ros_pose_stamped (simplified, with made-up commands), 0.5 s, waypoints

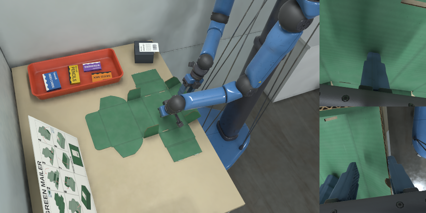R 307 1 829, 36 5 -93, -93 -9 -36, 51. L 448 80 799, 5 -42 -90, 100 10 1, 0. Base. Camera 826 851 1996, -25 -55 -80, -95 31 8
right_pose: {position: {x: 0.3067, y: 0.0006, z: 0.8288}, orientation: {x: -0.728, y: 0.661, z: -0.118, w: 0.139}}
right_gripper: {position: 0.0507}
left_pose: {position: {x: 0.4483, y: 0.0798, z: 0.7995}, orientation: {x: 0.657, y: 0.722, z: -0.144, w: 0.164}}
left_gripper: {position: 0.0000}
base: {forward: 0.0000, left: 0.0000, turn_left: 0.000}

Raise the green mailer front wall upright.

right_pose: {position: {x: 0.3683, y: 0.0165, z: 0.8703}, orientation: {x: -0.722, y: 0.671, z: -0.037, w: 0.163}}
right_gripper: {position: 0.0496}
left_pose: {position: {x: 0.4467, y: 0.0800, z: 0.7894}, orientation: {x: 0.656, y: 0.723, z: -0.147, w: 0.160}}
base: {forward: 0.0000, left: 0.0001, turn_left: 0.000}
